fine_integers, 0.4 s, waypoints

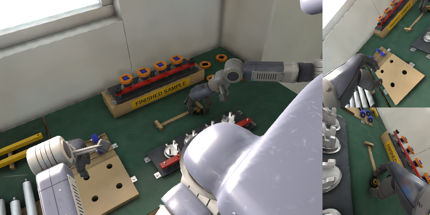R 539 -93 17, 8 -2 -100, 66 75 3, 39, tips 15 20 125, 24 74 126, 6 74 125, -10 40 66, -22 39 60. L 421 400 152, 0 0 -100, -96 28 0, 29, tips 15 -25 124, 23 -69 125, 7 -69 126, -10 -40 66, -22 -39 60. Base. Camera -83 385 760, 66 -33 -68, -51 -86 -8
53916,-9295,1695,10772,28664,107,3902,1484,1971,12453,2369,7359,12563,644,7387,12504,-959,4009,6569,-2170,3895,5983,42076,39964,15212,-18855,25097,-30,2850,1493,-2534,12381,2339,-6875,12503,676,-6892,12551,-997,-4034,6572,-2170,-3925,5951,0,0,0

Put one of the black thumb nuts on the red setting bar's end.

53911,-9345,1617,10786,28669,69,2700,1484,2821,12453,2369,6517,12564,645,6601,12501,-958,4008,6577,-2156,3896,5991,42105,39975,15175,-18857,25094,-30,3890,1493,-1934,12481,2339,-7425,12603,676,-7442,12551,-1000,-4024,6570,-2102,-3927,5889,11,5,1
